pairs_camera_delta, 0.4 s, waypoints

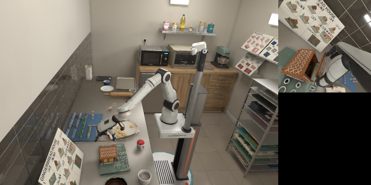R -256 354 1374, -9 82 56, -99 0 -15, 81, tips 21 -2 178, 21 136 180, 9 64 89, -15 60 80, -31 59 72. Base. Camera 1100, 6 -89 -46

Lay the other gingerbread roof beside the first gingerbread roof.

position x=+22 y=+18 z=-18 rotation rx=+2.3 ry=-4.4 rz=-2.3 grip=-15 thumb thumb_x=+0 thumb_y=+6 thumb_z=+1 index index_x=+0 index_y=-5 index_z=+1 middle middle_x=+0 middle_y=+0 middle_z=+0 ring ring_x=+0 ring_y=+0 ring_z=+0 little little_x=+1 little_y=+0 little_z=+0 | base forward=+0 left=+0 turn_left=+0.0
